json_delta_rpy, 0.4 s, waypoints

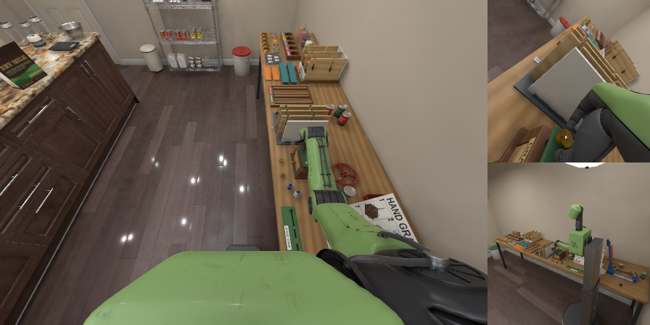R 649 -313 130, -1 -24 -97, 100 -4 0, 18, tips 15 24 124, 15 70 125, 6 44 74, -10 40 65. Base. Head 0 58. Camera 119 0 803, 53 0 -85, 0 -100 0

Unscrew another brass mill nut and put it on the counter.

{"arm": {"position": {"x": 0.4, "y": -1.2, "z": -0.5}, "rotation": {"roll": 14.1, "pitch": -0.1, "yaw": -20.7}, "thumb": {"thumb_x": 0.5, "thumb_y": -0.6, "thumb_z": 0.0}, "index": {"index_x": -0.1, "index_y": -0.3, "index_z": -0.1}, "middle": {"middle_x": -0.2, "middle_y": 0.3, "middle_z": -0.1}, "ring": {"ring_x": 0.0, "ring_y": -0.3, "ring_z": 0.2}}, "base": {"forward": -0.1, "left": 0.0, "turn_left": 0.0}}
